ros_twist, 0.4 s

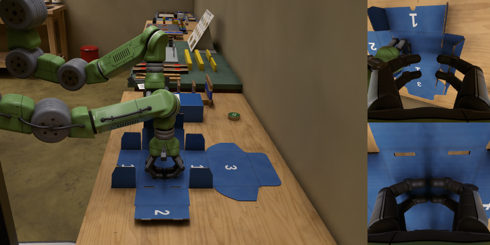R 538 -68 -5, 2 0 -100, -100 2 -2, 4, tips 18 -11 126, 18 9 125, -18 9 125, -18 -9 126. L 506 76 145, 1 -25 -97, 2 97 -24, 28, tips 18 22 131, 18 -22 131, -18 -22 131, -18 22 131. Base. Camera 517 -962 603, 8 90 -42, 100 -7 4

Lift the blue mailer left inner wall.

right_twist: {linear: {x: 0.000, y: 0.000, z: 0.000}, angular: {x: 0.00, y: 0.00, z: 0.00}}
right_gripper: {position: 0.015}
right_thumb: {thumb_x: 0.000, thumb_y: 0.000, thumb_z: 0.000}
right_index: {index_x: 0.000, index_y: 0.000, index_z: 0.000}
right_middle: {middle_x: 0.000, middle_y: 0.000, middle_z: 0.000}
right_ring: {ring_x: 0.000, ring_y: 0.000, ring_z: 0.000}
left_twist: {linear: {x: -0.180, y: -0.036, z: -0.100}, angular: {x: 0.10, y: -0.31, z: 0.02}}
left_gripper: {position: 0.029}
left_thumb: {thumb_x: 0.000, thumb_y: 0.003, thumb_z: 0.000}
left_index: {index_x: 0.000, index_y: 0.000, index_z: 0.000}
left_middle: {middle_x: 0.000, middle_y: 0.000, middle_z: 0.000}
left_ring: {ring_x: 0.000, ring_y: 0.000, ring_z: 0.000}
cmd_vel: {linear: {x: 0.000, y: 0.000}, angular: {z: 0.000}}
